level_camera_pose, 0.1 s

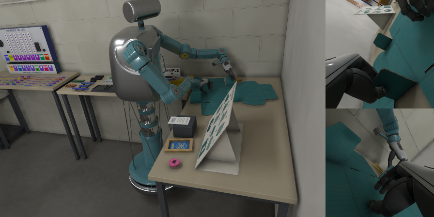R 232 787 1668, 38 88 27, 72 -47 51, 25, tips 16 29 123, 21 69 126, 4 70 125. L 426 752 1744, 34 90 -26, 3 26 96, 0, tips 14 -39 124, 19 -50 125, 3 -55 124. Base. Camera 811, -6 47 88, 99 12 0
R558697667538588527572453551025t500500500i500500500m500500500 L607688686534590474503526596000t500500500i500500500m500500500 B500500500

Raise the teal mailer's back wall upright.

R558699666538589527572454551032t498493501 L603685686537590476506523597000t507481492i501514493m500504498
